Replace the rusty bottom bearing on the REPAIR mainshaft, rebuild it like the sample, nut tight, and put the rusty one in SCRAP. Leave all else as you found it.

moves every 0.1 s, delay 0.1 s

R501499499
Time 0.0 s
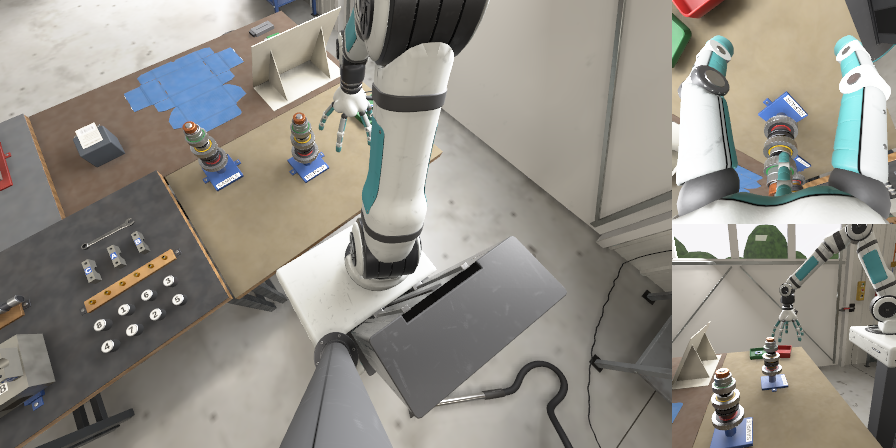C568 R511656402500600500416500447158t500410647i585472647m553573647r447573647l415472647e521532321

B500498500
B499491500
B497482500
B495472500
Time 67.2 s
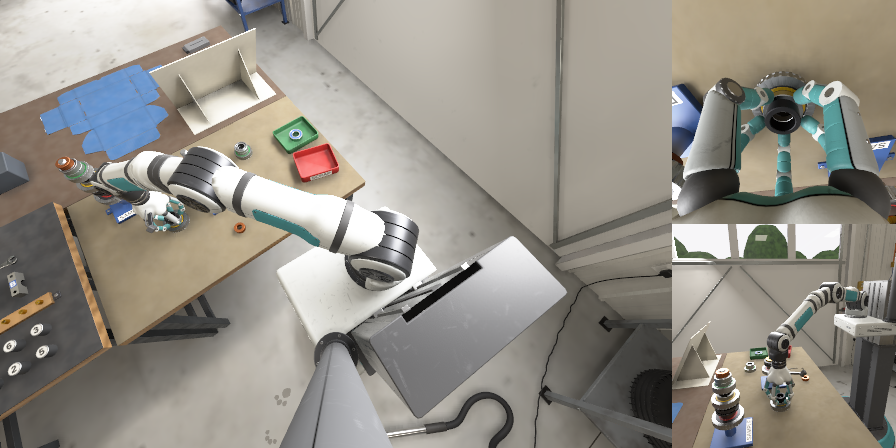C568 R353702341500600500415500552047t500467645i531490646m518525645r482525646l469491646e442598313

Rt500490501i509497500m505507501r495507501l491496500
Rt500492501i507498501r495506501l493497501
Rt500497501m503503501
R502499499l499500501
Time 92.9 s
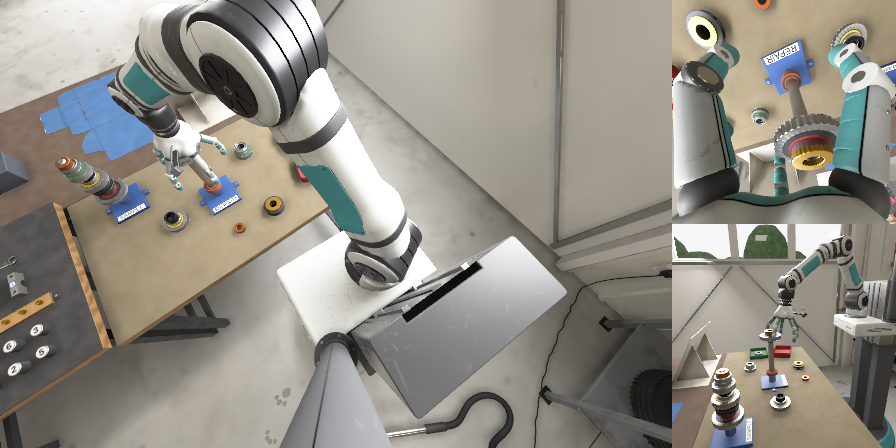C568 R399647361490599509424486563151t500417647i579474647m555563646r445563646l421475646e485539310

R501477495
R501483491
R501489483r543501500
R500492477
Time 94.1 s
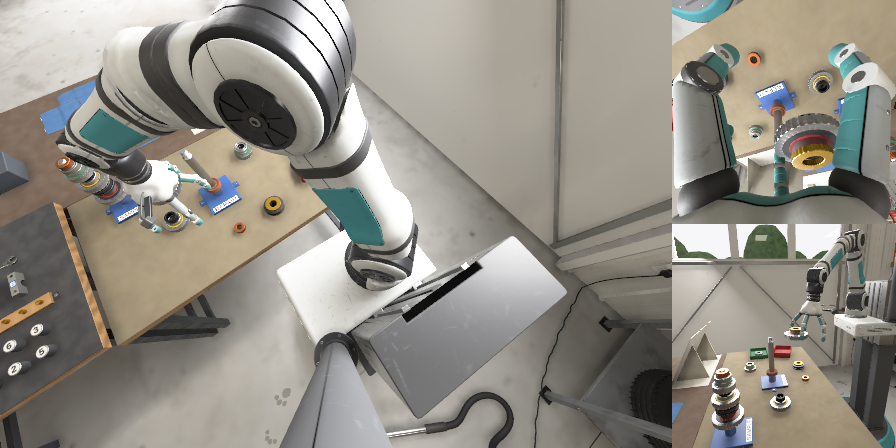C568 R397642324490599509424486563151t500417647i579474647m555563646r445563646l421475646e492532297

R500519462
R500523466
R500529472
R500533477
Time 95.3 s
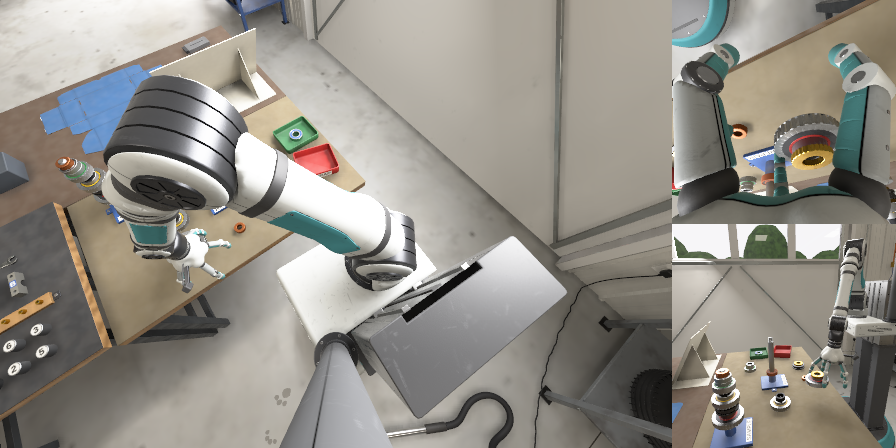C568 R396693300490599509424487563150t500417647i579474647m555563646r445562646l421475646e466548291

R501527500
R502521500501500501500
R501512501498500498500
R500505501496500495500
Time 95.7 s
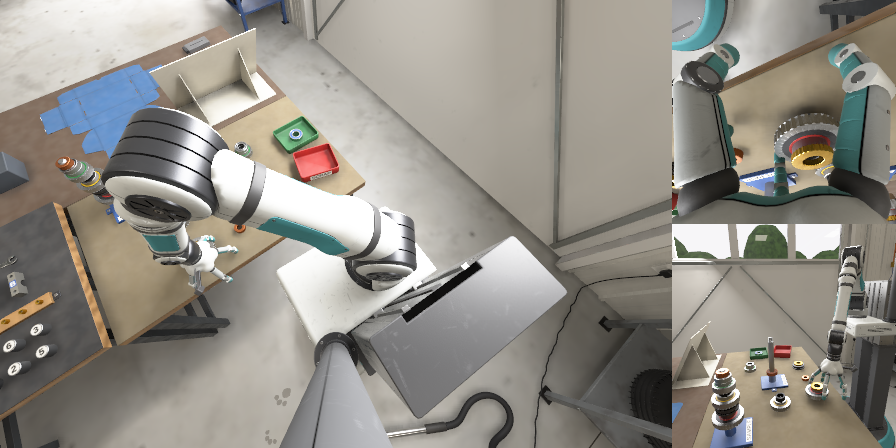C568 R396706300492599507423489563150t500417647i579474647m555563646r445562646l421475646e458557292

R500501501496500495500
R501500501497500497500
hold
hold
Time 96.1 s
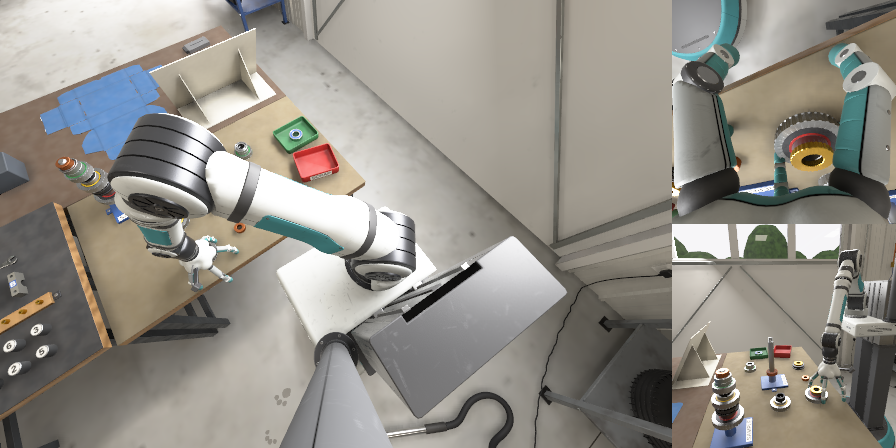C568 R396708301500600500423500564151t500417647i579474647m555563646r445563646l421475646e454562295

hold
Rt500496500i503499500m498506500r503506500l496499500
Rt500493500i507497500m499510500r501510500l493497500
Rt500493499i512496497m501513498r499514498l491497498
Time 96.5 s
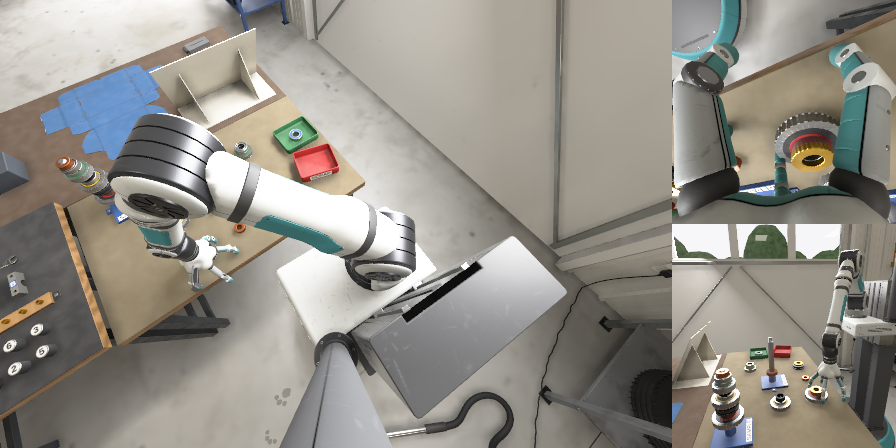C568 R396708301499600501423499564156t500415647i581474647m556566646r444565646l419474646e454562295

Rt500490496i513495494m502515495r498516495l490496496
Rt500491495i510497494m502516492r498517492l490497494
Rt500487493i510497493m504517489r496517489l489496493
Rt500489493i509497493m506511491r494509492l488496492
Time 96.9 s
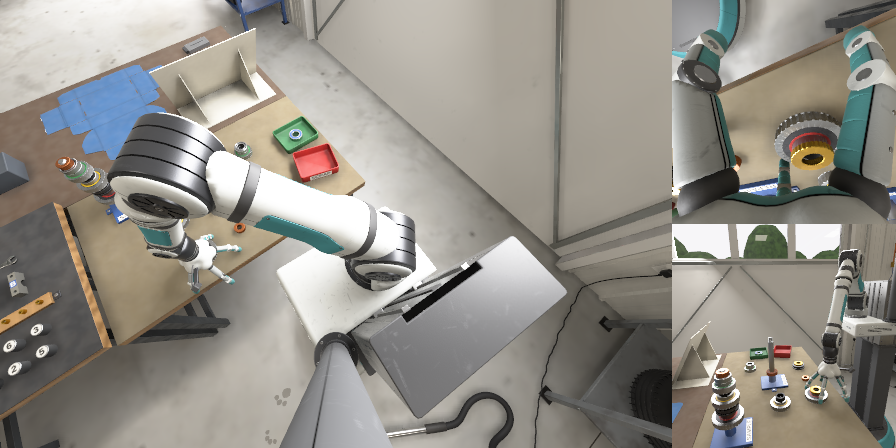C568 R395708301499600501423498564158t500404643i594469642m558583640r442584641l408470642e454561294

Rt500486491i511497492m507505494r493505494l488496492
Rt500488490i512496492m507504495r493504495l487496492
Rt500489490i512496492m507505495r493506494l488496492
hold
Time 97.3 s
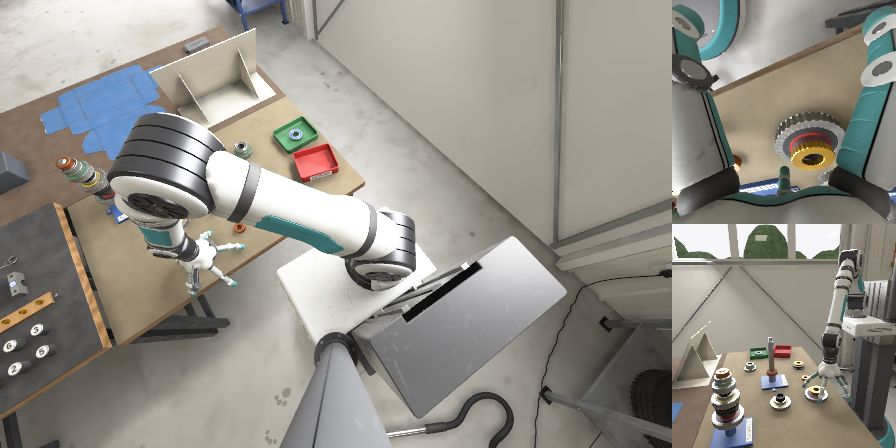C568 R396708301499600501423498564158t500388632i607465633m566592632r434592632l393465633e454561294

hold
hold
R501492499
R501485499500499500500t500502502i498501501m498498501r502498501l502501501
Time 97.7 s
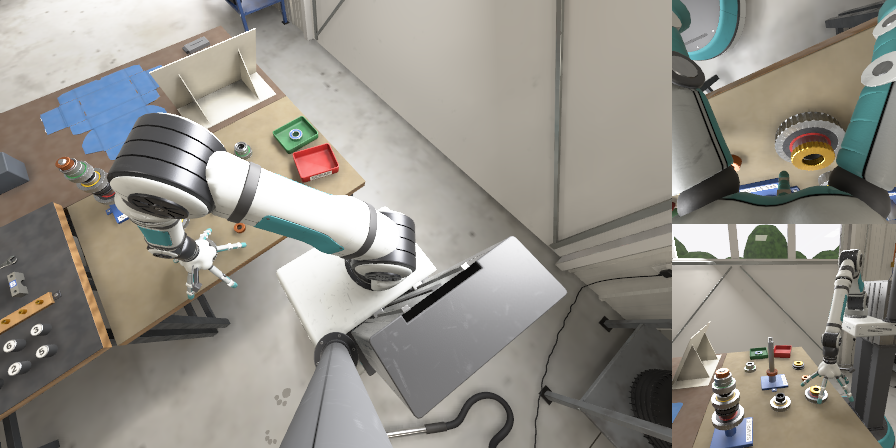C568 R396708301499600501423498564158t500384627i612464629m570596629r430596628l388463629e454561294

R501476500t500506506i494502504m496495504r504495504l506502504
R502471500t500509508i491503505m494492505r506492505l509503505
R501468500t500511509i489503507m494491507r506491507l510503507
R502469501t500512509i489503508m493491508r507490508l511503508
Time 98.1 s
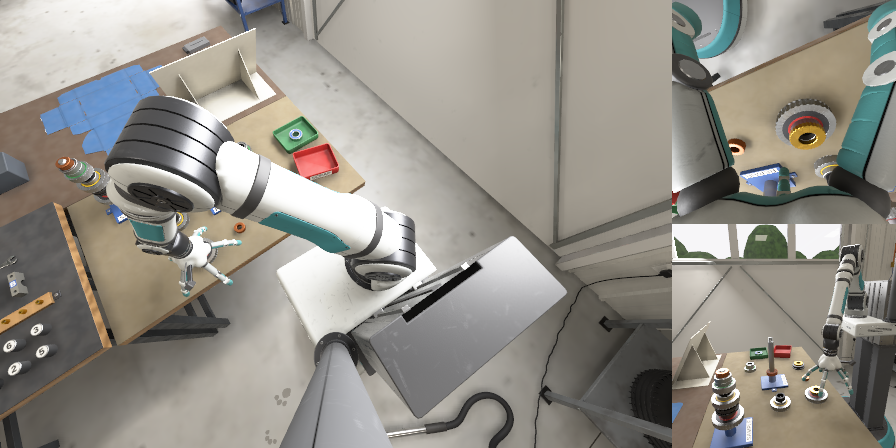C568 R396697301499600501423498563158t500390634i605466633m565590633r435590633l395466633e459556294

R503470505t500512508i489503508m493491508r507490508l510503507
R505473511501500501500t500512507i489504508m494491507r506491507l509503506
R507479518501499502500t500511506i489504507m494491506r506491507l509503506
R509486524502498502500i489504506m494491506r506491506l510503506
